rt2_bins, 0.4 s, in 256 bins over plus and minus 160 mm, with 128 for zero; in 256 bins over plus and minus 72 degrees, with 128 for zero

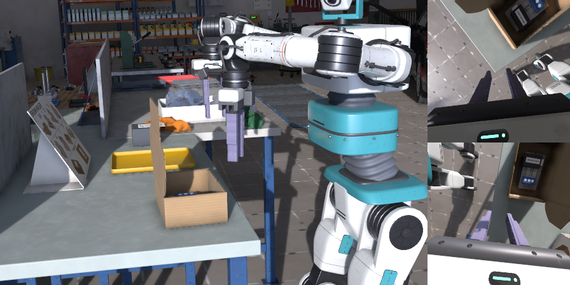R 389 -195 1044, -1 0 -100, 100 -1 -1, 40. L 424 174 1007, 2 -1 -100, -51 -86 0, 40. Base. Camera 762 1514 1355, -20 -95 -22, -98 22 -4

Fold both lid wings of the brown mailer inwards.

0 208 130 138 128 128 128 176 193 96 158 128 131 62 175 128 128 128
